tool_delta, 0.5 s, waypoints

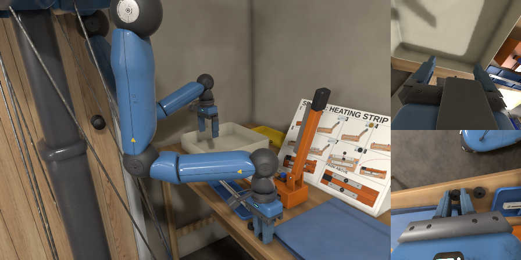R 145 550 625, 0 100 0, -48 0 88, 24. L 25 434 1171, 0 100 0, 53 0 -85, 94. Base. Camera 1347, -3 34 94, 100 8 0

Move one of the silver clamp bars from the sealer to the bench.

R500500500500500500515 L500500500 B500500500
